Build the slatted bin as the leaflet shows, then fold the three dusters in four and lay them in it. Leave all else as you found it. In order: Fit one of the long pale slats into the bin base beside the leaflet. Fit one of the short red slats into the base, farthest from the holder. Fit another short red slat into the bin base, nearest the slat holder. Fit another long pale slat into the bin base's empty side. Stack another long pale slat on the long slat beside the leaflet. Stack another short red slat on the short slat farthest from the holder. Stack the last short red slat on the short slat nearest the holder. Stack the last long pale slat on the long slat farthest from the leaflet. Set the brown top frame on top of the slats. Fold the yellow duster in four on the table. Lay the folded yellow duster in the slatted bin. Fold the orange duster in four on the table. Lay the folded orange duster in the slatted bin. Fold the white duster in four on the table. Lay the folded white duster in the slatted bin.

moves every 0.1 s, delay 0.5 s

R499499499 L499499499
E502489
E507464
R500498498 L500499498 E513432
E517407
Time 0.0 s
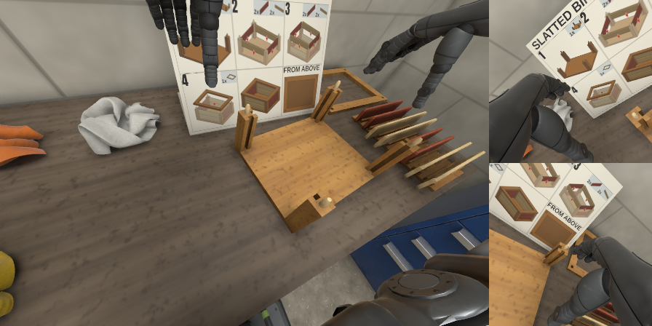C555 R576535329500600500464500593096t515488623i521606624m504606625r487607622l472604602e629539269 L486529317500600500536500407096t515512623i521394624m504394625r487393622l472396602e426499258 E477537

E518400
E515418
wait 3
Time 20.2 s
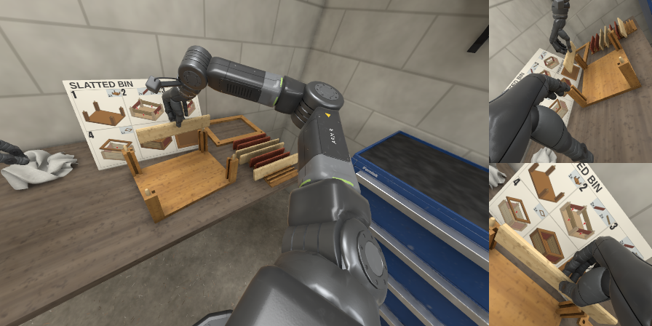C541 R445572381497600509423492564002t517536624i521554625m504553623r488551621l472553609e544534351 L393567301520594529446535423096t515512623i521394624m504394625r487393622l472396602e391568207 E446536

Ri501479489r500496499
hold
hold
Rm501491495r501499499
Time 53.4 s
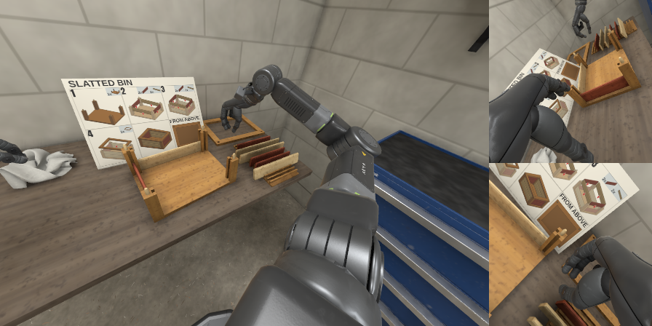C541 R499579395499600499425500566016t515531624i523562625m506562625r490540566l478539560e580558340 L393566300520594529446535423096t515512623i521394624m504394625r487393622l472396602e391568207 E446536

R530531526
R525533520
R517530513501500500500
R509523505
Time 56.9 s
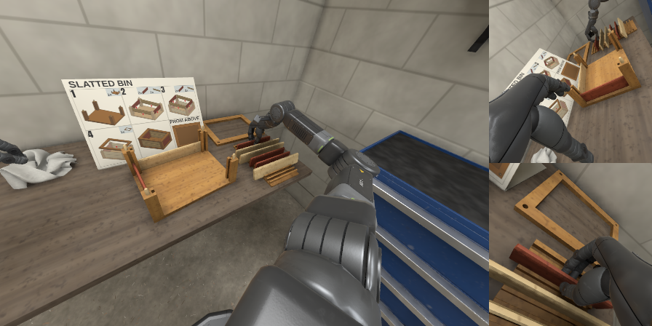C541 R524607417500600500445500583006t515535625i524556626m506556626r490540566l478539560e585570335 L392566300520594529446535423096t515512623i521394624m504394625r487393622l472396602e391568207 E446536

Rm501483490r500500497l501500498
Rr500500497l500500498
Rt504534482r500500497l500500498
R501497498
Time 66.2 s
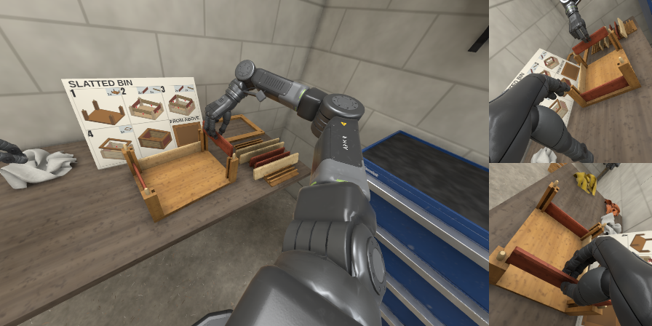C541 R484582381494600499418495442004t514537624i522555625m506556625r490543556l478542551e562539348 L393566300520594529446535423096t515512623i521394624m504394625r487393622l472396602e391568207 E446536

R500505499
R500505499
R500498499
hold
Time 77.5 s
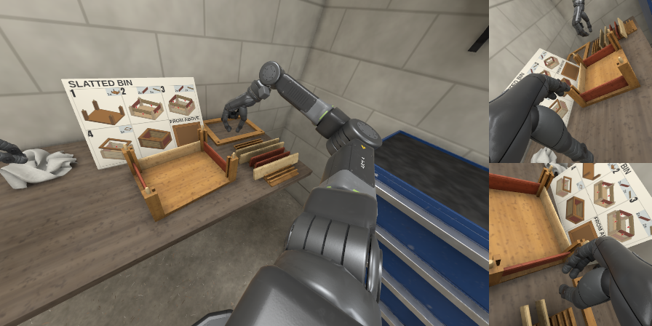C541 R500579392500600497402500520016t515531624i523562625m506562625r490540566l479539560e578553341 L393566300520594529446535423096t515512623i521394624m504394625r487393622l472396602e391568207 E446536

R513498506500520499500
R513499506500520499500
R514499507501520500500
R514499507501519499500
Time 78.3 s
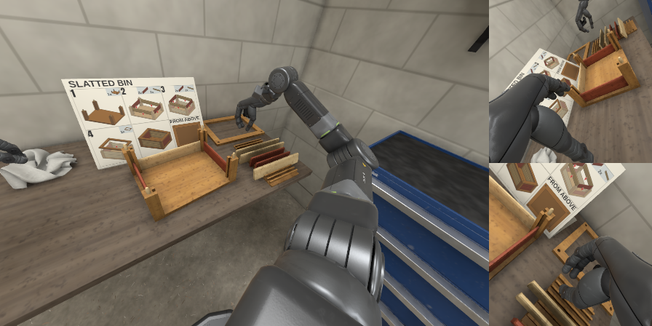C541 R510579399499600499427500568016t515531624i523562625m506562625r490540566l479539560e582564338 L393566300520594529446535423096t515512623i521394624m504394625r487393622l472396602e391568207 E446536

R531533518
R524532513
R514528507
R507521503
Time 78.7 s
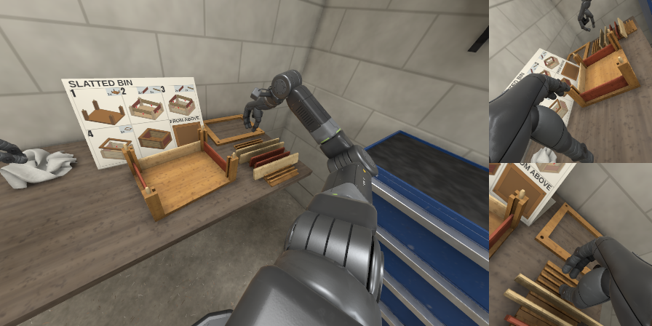C541 R520583404500600500443500582016t515531624i523562625m506562625r490540566l479539560e585569336 L393566300520594529446535423096t515512623i521394624m504394625r487393622l472396602e391568207 E446536

R502511500
R500504499
hold
hold
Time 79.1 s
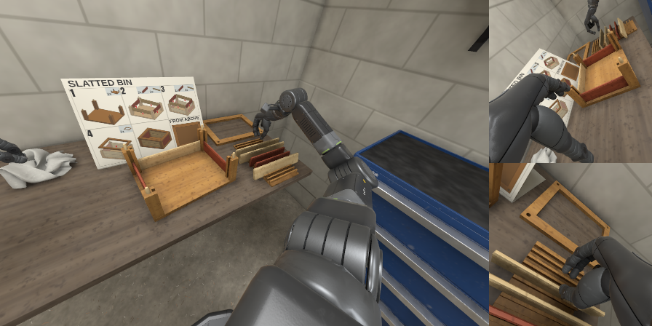C541 R529597410500600499445500583016t515531624i523562625m506562625r490540566l479539560e586576332 L393566300520594529446535423096t515512623i521394624m504394625r487393622l472396602e391568207 E446536

hold
R500499498
R500501498
R501504498
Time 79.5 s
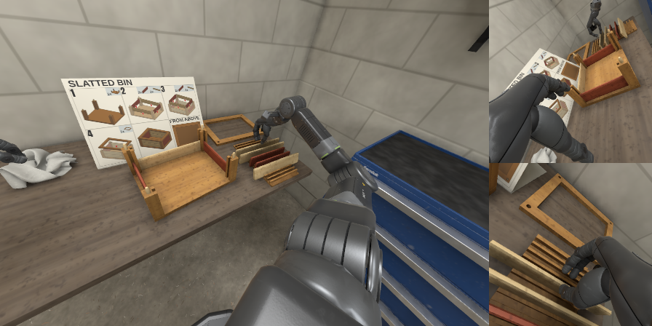C541 R530600411500600500445500583016t515531624i523562625m506562625r490540566l479539560e587578331 L393566300520594529446535423096t515512623i521394624m504394625r487393622l472396602e391568207 E446536

R501505499
R500505499
R500505499501500500500
R500505498
R500505498
R500504498
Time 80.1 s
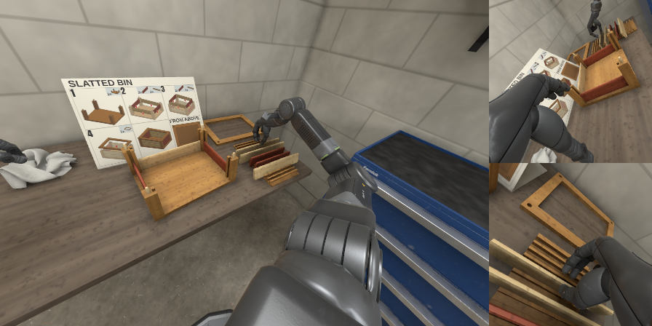C541 R530602410500600500445500583016t515531624i523562625m506562625r490540566l479539560e587578331 L393566300520594529446535423096t515512623i521394624m504394625r487393622l472396602e391568207 E446536

R500504499
R500504499
R501503499
hold
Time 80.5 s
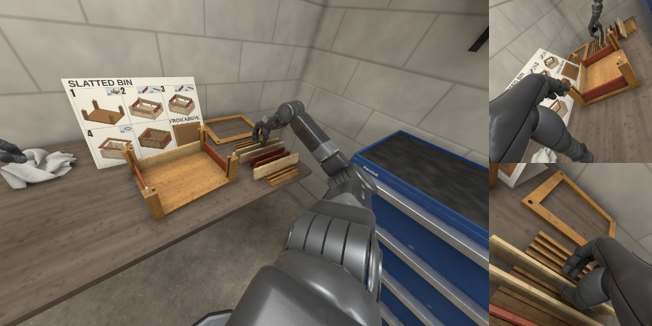C541 R530604410500600500445500583016t515531624i523562625m506562625r490540566l479539560e587580330 L393566300520594529446535423096t515512623i521394624m504394625r487393622l472396602e391568207 E446536

hold
hold
Rt500503500i500498500m500497500
Rt500505500i500496500m500495500
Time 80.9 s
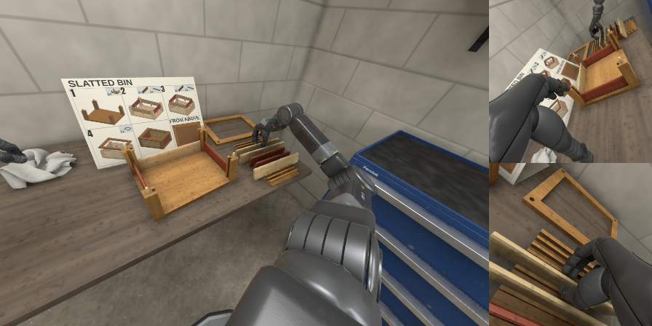C541 R530607410500600500445500583016t515531624i523562625m506562625r490540566l479539560e587580330 L393566300520594529446535423096t515512623i521394624m504394625r487393622l472396602e391568207 E446536

R500499499t500505500m500495500
Rt500505500i500496500m500495500
Rt500501500i500496500
Ri500496500m500500499
Rt500502499i500498500m500498499
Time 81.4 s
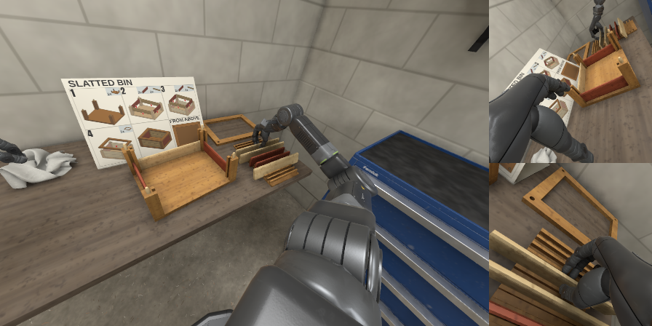C541 R530607410500600500445500583011t515534624i523561625m506560626r490540566l479539560e587580330 L393566300520594529446535423096t515512623i521394624m504394625r487393622l472396602e391568207 E446536

Rt501512497i500497499m500495498r500500499l500500499
Rt502520493i499494497m499491496r500500497l500500497
Rt503525490i498490496m499488495
Ri498490495m499488494r500500497l501500497
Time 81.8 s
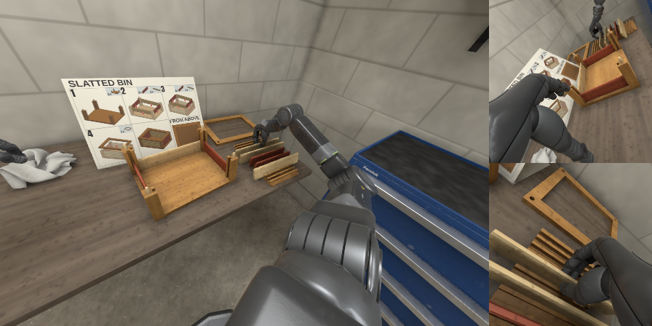C541 R530607410500600500445500583007t515535625i523556626m506557626r490540566l479539560e587580330 L393566300520594529446535423096t515512623i521394624m504394625r487393622l472396602e391568207 E446536

R500498498i498489496r500500497l501501498
Rr500500497l501501498
Rr500500497l500500498
hold
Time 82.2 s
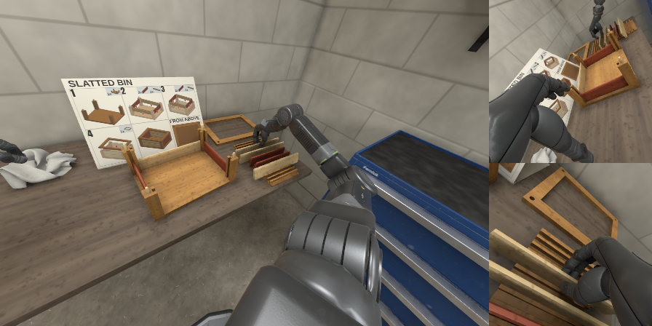C541 R530607410500600500445500583004t515538624i524556625m506556626r490540564l479539557e587580330 L393566300520594529446535423096t515512623i521394624m504394625r487393622l472396602e391568207 E446536

Rr500501497l500500498
R500496499
R500493499
R500484499i497489495r499501499l500501498
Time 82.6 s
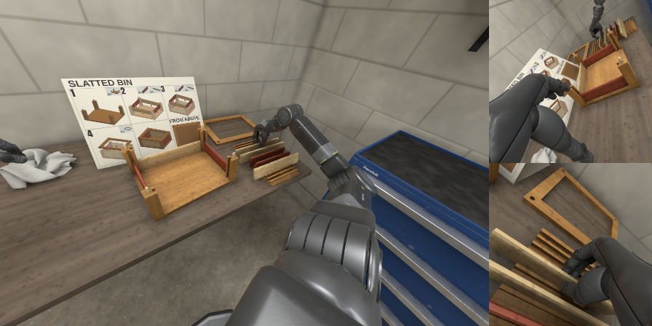C541 R530607410500600500445500583003t515538624i524556625m506556626r491540560l479540554e587581330 L393566300520594529446535423096t515512623i521394624m504394625r487393622l472396602e391568207 E446536

R500473499
R499461498
R499451497r500501499l500501499
R497446495
R496444493
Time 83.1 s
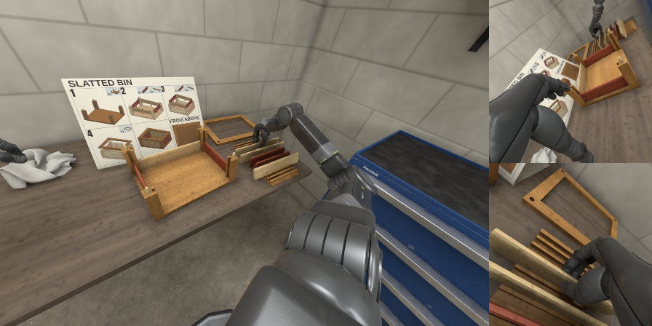C541 R530605410500600500445500583003t515538624i524556625m506556626r490541557l479540552e587580330 L393566300520594529446535423096t515512623i521394624m504394625r487393622l472396602e391568207 E446536

R490452486500499500500
R482463476
R475477466500498499500
R470489460e501495500
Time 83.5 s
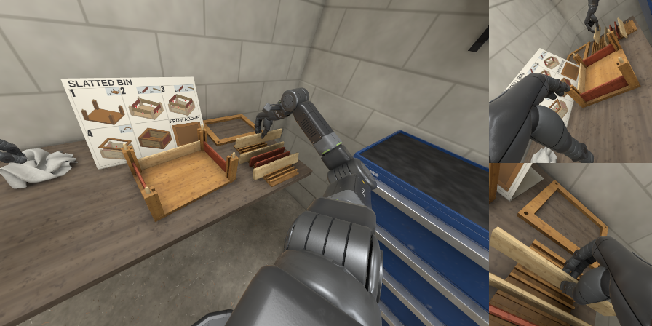C541 R529588410500600500445500583003t515538624i523556625m506556626r490542556l478542551e585574334 L393566300520594529446535423096t515512623i521394624m504394625r487393622l472396602e391568207 E446536

R467497457500498500500e502497499
R466499456500498501500
R467499456499497501500
R467498457
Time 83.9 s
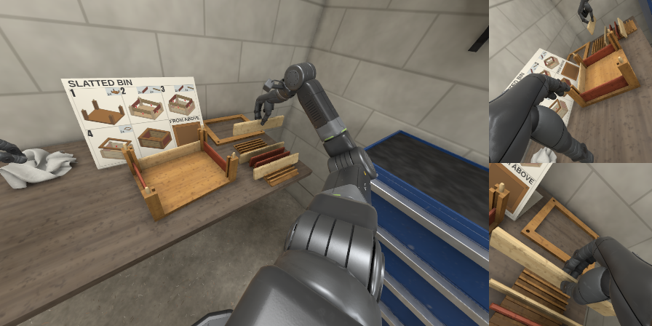C541 R523573402500600501444499583003t515538624i523556625m506556626r490542556l478542551e583568337 L393566300520594529446535423096t515512623i521394624m504394625r487393622l472396602e391568207 E446536

R467498457499498500500
R466498456500498500500
R467499457500497500500
R467499457
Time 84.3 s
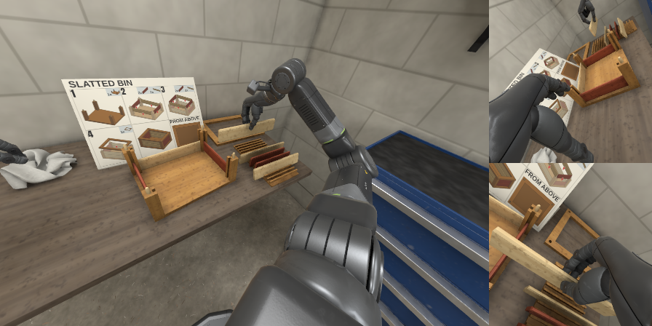C541 R510573385500600501441499581003t515538624i523556625m506556626r490542556l478542551e584567337 L393566300520594529446535423096t515512623i521394624m504394625r487393622l472396602e391568207 E446536

R467499457500498500500
R467498457500498500500
R467498456499497500500
R467498456e474459508
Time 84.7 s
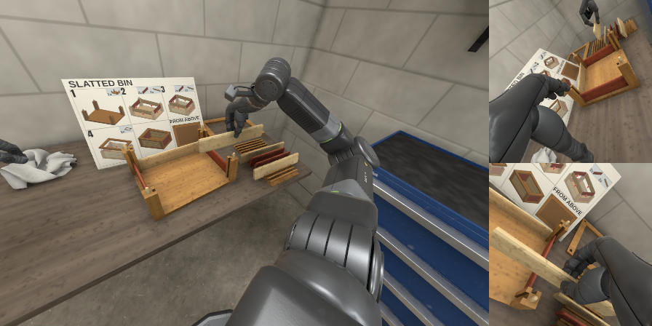C541 R496572369500600501439500579003t515538624i523556625m506556626r490542556l478542551e581559340 L393566300520594529446535423096t515512623i521394624m504394625r487393622l472396602e391568207 E446536

R472503463500498501500e475468506
R481510475t502522491r500501499
R491514488
R498512495
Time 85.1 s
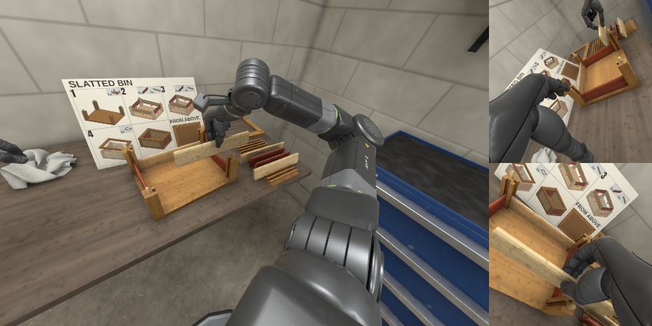C541 R483573352501600501437500577003t515538624i523556625m506556626r490542556l478542551e575544343 L393566300520594529446535423096t515512623i521394624m504394625r487393622l472396602e391568207 E446536

R500508498
hold
R500500499
hold
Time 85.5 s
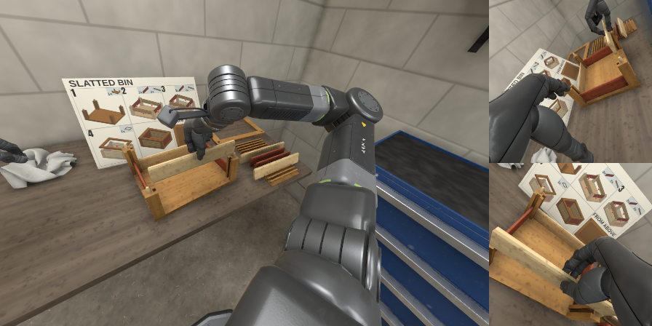C541 R475576342500600501435500576003t515538624i523556625m506556626r490543556l478542551e567534345 L393566300520594529446535423096t515512623i521394624m504394625r487393622l472396602e391567207 E446536

hold
R501499498501499501500
R501501498502499501500
R501502498503499502500
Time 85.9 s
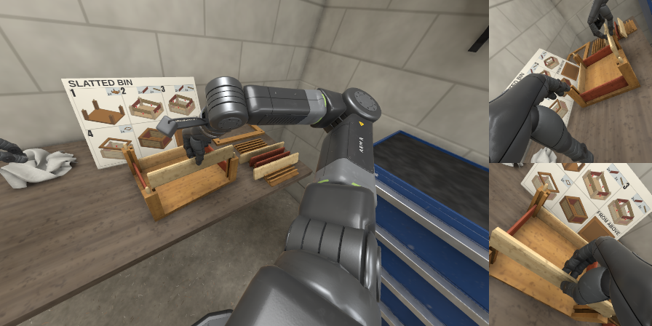C541 R475578342500600501435500576003t515538624i523556625m506556626r490543556l478542551e567535345 L393566300520594529446535423096t515512623i521394624m504394625r487393622l472396602e391567207 E446536

R501502498503499502500
hold
R501499498501500500500
hold
hold
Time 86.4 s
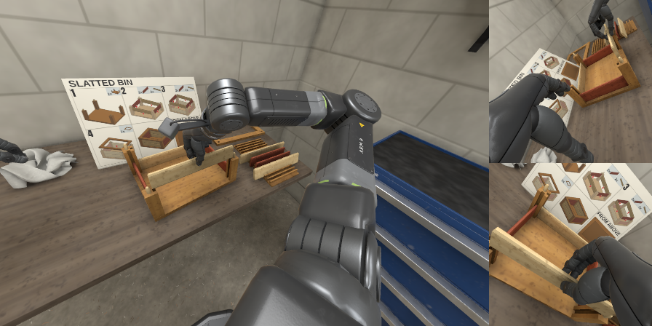C541 R475579341499600502435498576003t515538624i523556625m506556626r490543556l478542551e568536345 L393566300520594529446535423096t515512623i521394624m504394625r487393622l472396602e391568207 E446536

hold
R500500499
R500502499501500500500
R500504499
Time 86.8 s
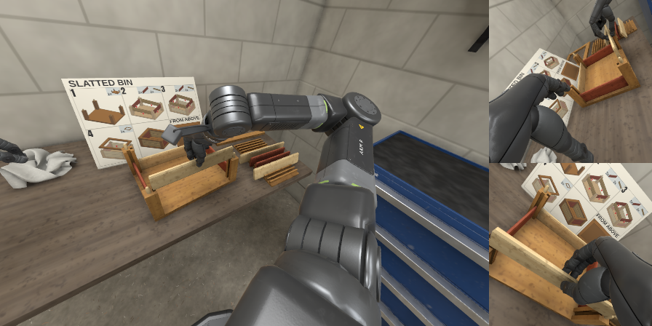C541 R475580341498600504434495575003t515538624i523556625m506556626r490543556l478542551e568537345 L393566300520594529446535423096t515512623i521394624m504394625r487393622l472396602e391568207 E446536

R501505498
R501505498
R501505499
R501505499
R501506499
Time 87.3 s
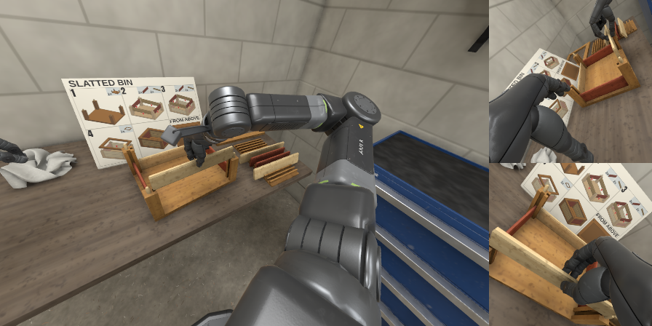C541 R475581342498600505434495575003t515538624i523556625m506556626r490543556l478542551e568537345 L393566300520594529446535423096t515512623i521394624m504394625r487393622l472396602e391568207 E446536

R501506499
R501506500
R502505500
R502506499
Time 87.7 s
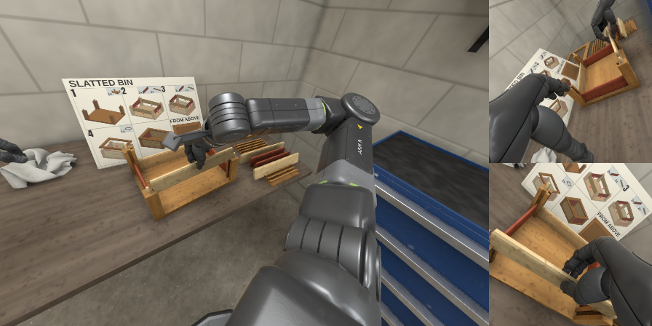C541 R475583341498600505434494575003t515538624i523556625m506556625r490543556l478542551e568538345 L393566300520594529446535423096t515512623i521394624m504394625r487393622l472396602e391568207 E446536

R501498499
hold
hold
hold
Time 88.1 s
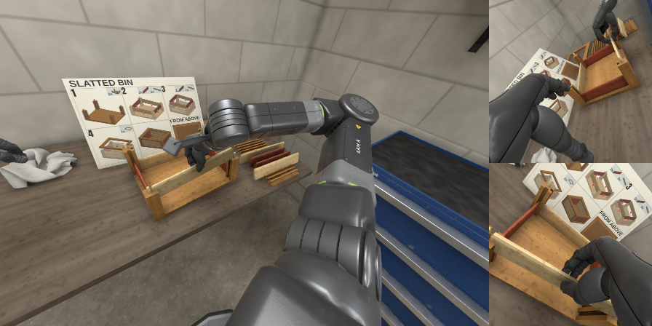C541 R475585341498600506434494575003t515538624i523556625m506556625r490543556l478542551e568538345 L393566300520594529446535423096t515512623i521394624m504394625r487393622l472396602e391567207 E446536

hold
hold
R501498499499500501500
R502498499498500503500
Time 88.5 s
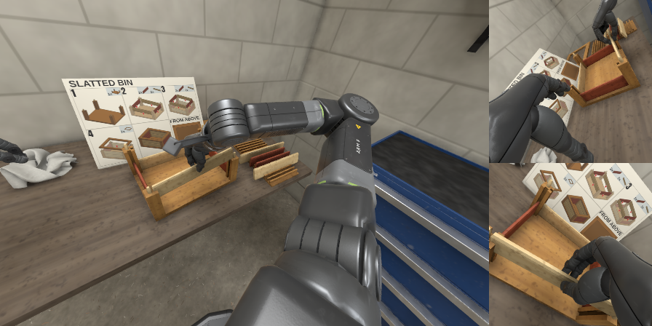C541 R475585341498600505434495575003t515538624i523556625m506556625r490543556l478542551e568538345 L393566301520594529446535423096t515512623i521394624m504394625r487393622l472396602e391568207 E446536

R502497500498500504500
R502496500497500504500t501522491m500489495
R501495500497500503500
R501496499497500503500
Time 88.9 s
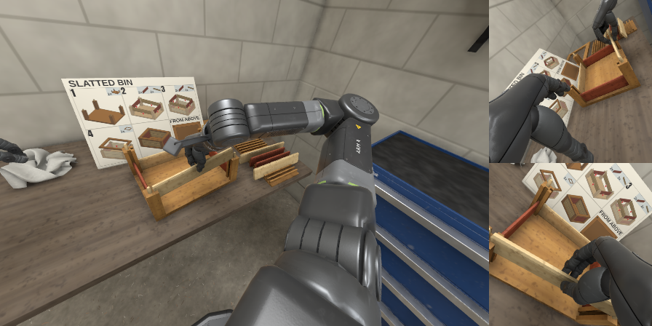C541 R475585341498600505434495575003t515538624i523556625m506556625r490543556l478542551e568538345 L393566300520594529446535423096t515512623i521394624m504394625r487393622l472396602e391567207 E446536

R501497499498500503500
hold
hold
R500498498
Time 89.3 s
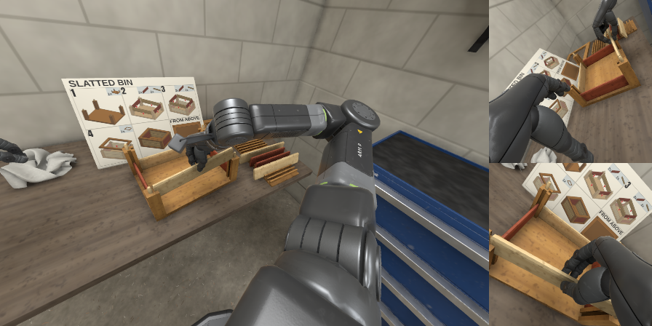C541 R475584342493600502434494575003t515538624i523556625m507556625r490543556l478542551e572542344 L393566300520594529446535423096t515512623i521394624m504394625r487393622l472396602e391568207 E446536

hold
hold
hold
R500499499
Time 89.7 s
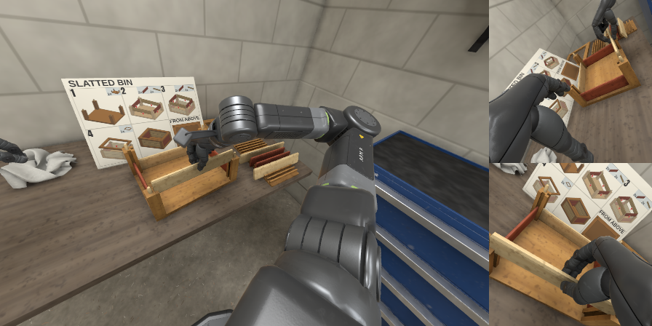C541 R476584342490600499435494575003t515538624i523556625m508556625r490543556l478542551e573544344 L393566300520594529446535423096t515512623i521394624m504394625r487393622l472396602e391568207 E446536

R500501499499500499500
R500503499
R500504498
R500504498
R500505498
R500505498
R499505498
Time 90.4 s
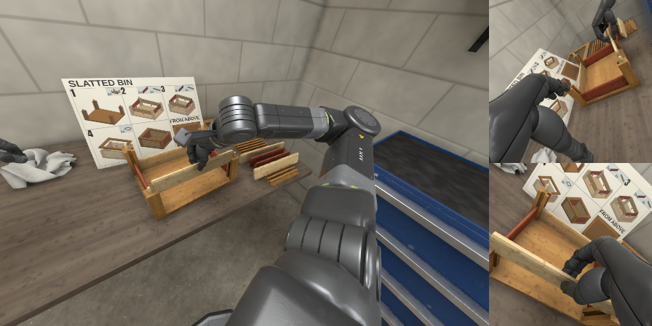C541 R476584342491600498435496576003t515538624i523556625m508556625r490543556l478542551e573544344 L393566300520594529446535423096t515512623i521394624m504394625r487393622l472396602e391568207 E446536

R500506498
R500506498
R500506498
R500506498
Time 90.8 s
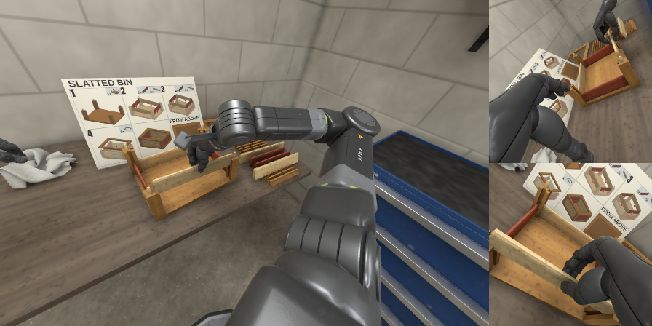C541 R476587342491600498435495576003t514538624i523556625m508556626r490543556l478542551e573545344 L393566300520594529446535423096t515512623i521394624m504394625r487393622l472396602e391568207 E446536

R500506498
R500505498
R500505498
R500505498t503522491
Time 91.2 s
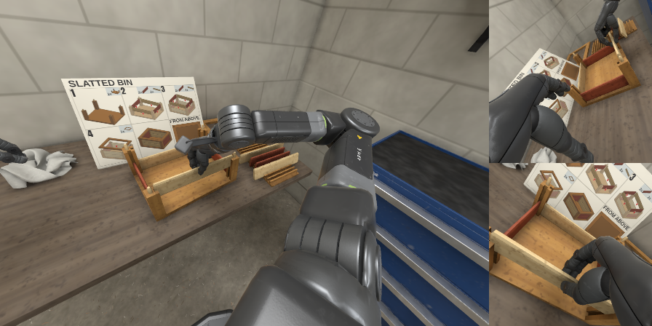C541 R476589342491600498435496576003t514538624i523556625m508556626r490543556l478542551e573546344 L393566300520594529446535423096t515512623i521394624m504394625r487393622l472396602e391568207 E446536

R500506498
R500506498
R500506498
R500506498
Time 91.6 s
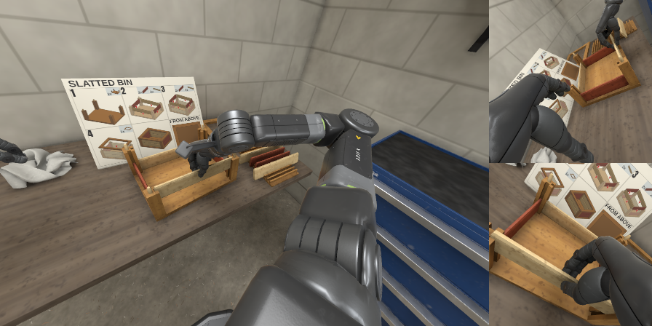C541 R476591342491600498435496576003t514538624i523556625m508556626r490543556l478542551e573546344 L393566300520594529446535423096t515512623i521394624m504394625r487393622l472396602e391568207 E446536

R500506498
R500506498
R500506498
R500506498
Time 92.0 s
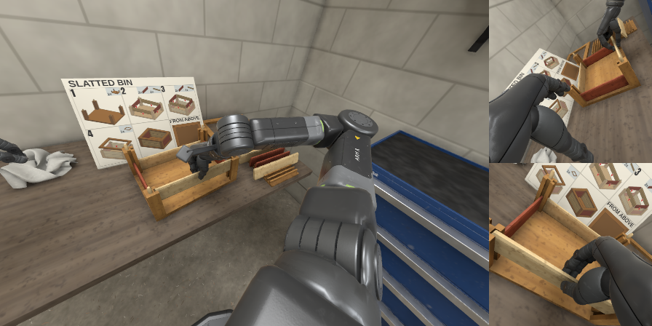C541 R476594342491600498435496576003t515538624i523556625m508556626r490543556l478542551e573547344 L393566300520594529446535423096t515512623i521394624m504394625r487393622l472396602e391568207 E446536

R500506498
R500506498
R500506498
R500506498
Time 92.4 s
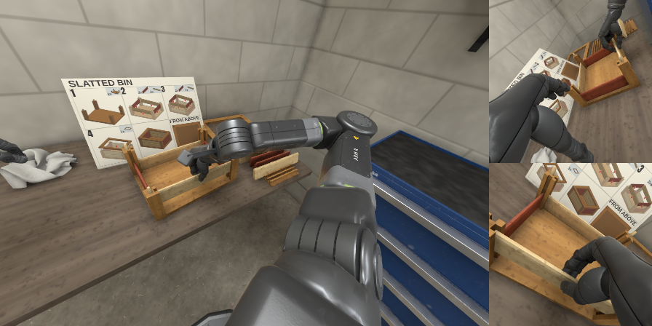C541 R475596342491600498435496576003t515538624i523556625m508556626r490543556l478542551e573547344 L393566300520594529446535423096t515512623i521394624m504394625r487393622l472396602e391568207 E446536

R500506498
R500506498t503522491m498488494
R500506498
R500506498
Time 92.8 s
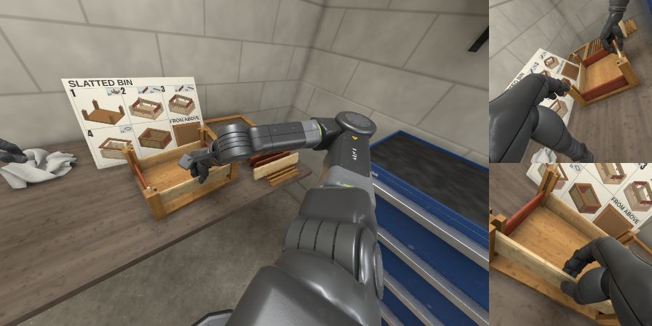C541 R476599342491600498435496576003t515538624i523556625m508556626r490543556l478542551e573548344 L393566300520594529446535423096t515512623i521394624m504394625r487393622l472396602e391568207 E446536

R500506498
R500505498
R500505498
R500506498
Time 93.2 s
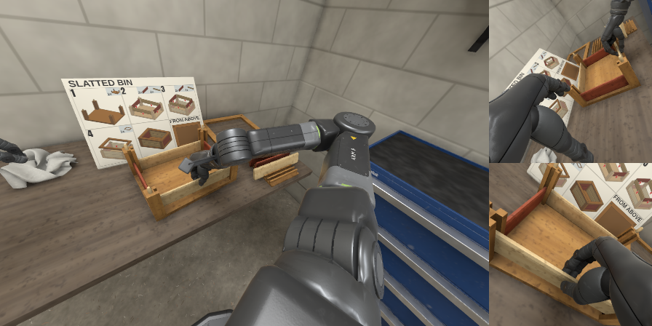C541 R475601342491600498435496576003t515538624i523556625m507556625r490543556l478542551e573548345 L393566300520594529446535423096t515512623i521394624m504394625r487393622l472396602e391568207 E446536

R500506498
R500506498
R500504499
R500498499
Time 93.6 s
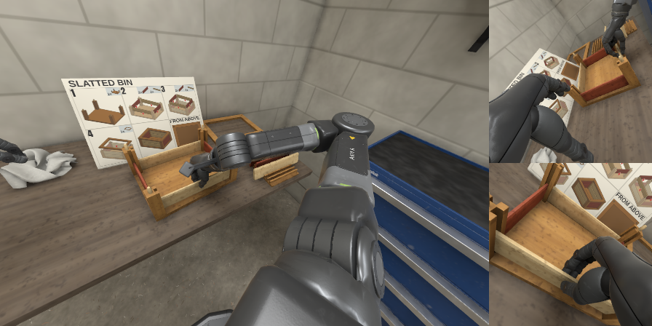C541 R476604342491600498435496576003t515538624i523556625m507556625r490543556l478542551e572548345 L393566300520594529446535423096t515512623i521394624m504394625r487393622l472396602e391568207 E446536

R501498499
hold
hold
hold
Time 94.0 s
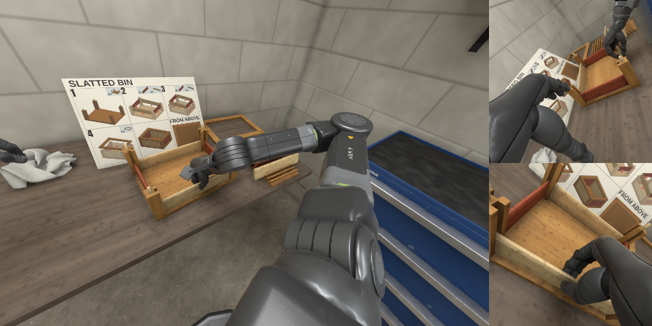C541 R475606342491600499435495575003t515538624i523556625m507556625r490543556l478542551e572548345 L393566300520594529446535423096t515512623i521394624m504394625r487393622l472396602e391568207 E446536

hold
R500499499t503520492i499490496m498489495
Rt501509497i499496498m499495498
Rt500499500i499500500m501500500
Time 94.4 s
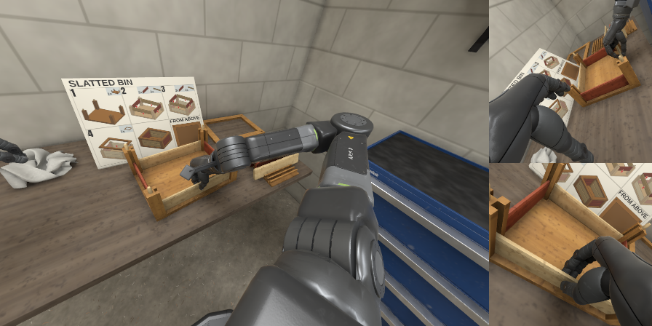C541 R476605342491600498435496575003t515538624i523556625m507556625r490543556l478542551e572548345 L393566300520594529446535423096t515512623i521394624m504394625r487393622l472396602e391568207 E446536

Ri499501500m501501500
Rt500499500i500502500m500502500
Rt500498500i500502500m500502500
Rt500497500i500504500m500504500
Rt500496499i500504500m500504499r500498504l500498504
Rt500497499i501502500r500499503l500499503
Rt500498500m499501500r500498507l501498505
Rr500499504
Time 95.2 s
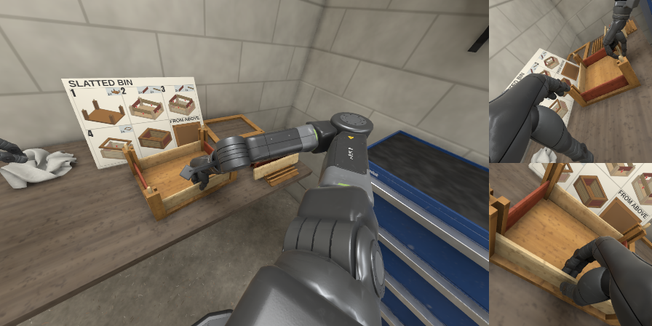C541 R476606342491600498435496576009t515535625i523559625m507559626r490543556l478542551e572548345 L393566300520594529446535423096t515512623i521394624m504394625r487393622l472396602e391568207 E446536

Rl500500502
Rr500500502l500500502
hold
Rr500500502l500500502
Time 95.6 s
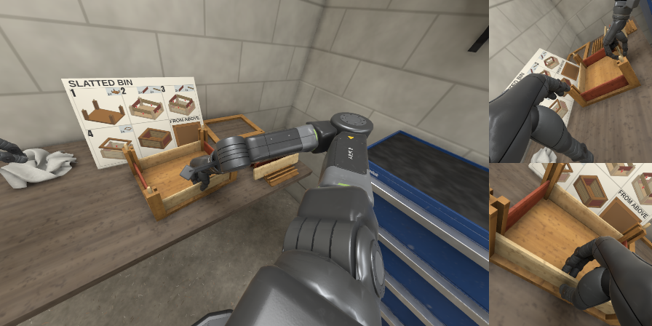C541 R476606342491600498435496576016t515531624i524562625m507562625r490541560l478540554e572548345 L393566300520594529446535423096t515512623i521394624m504394625r487393622l472396602e391568207 E446536

Rr500500502l500500502
R501496498r500500502
R501486498
R500474499
R500460499
R500451500
R502446501
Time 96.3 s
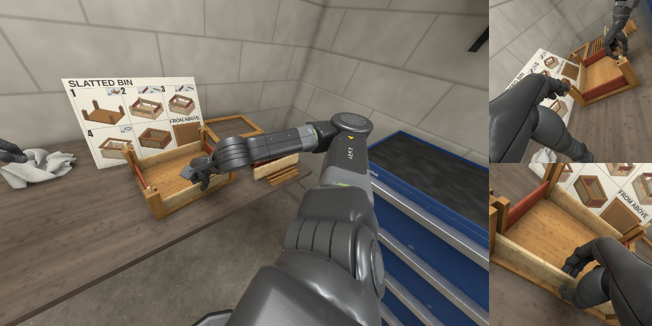C541 R476605342491600498435496576016t515531624i524562625m506562625r490540565l478540559e572548345 L393566300520594529446535423096t515512623i521394624m504394625r487393622l472396602e391568207 E446536

R507452506500501499500
R519468518500502498500
R530485530500502498500
R537496537500502498500
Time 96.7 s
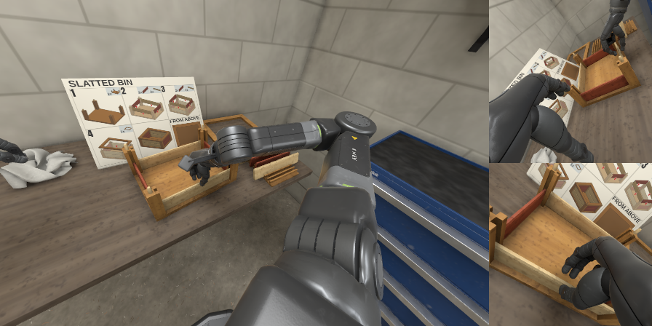C541 R476594342491600498435495576016t515531624i524562625m506562625r490540566l478540559e573546344 L393566300520594529446535423096t515512623i521394624m504394625r487393622l472396602e391568207 E446536

R538499538500503498500
R537500537501503498500e513538487
R537499537501503498500
R537499538501503497500
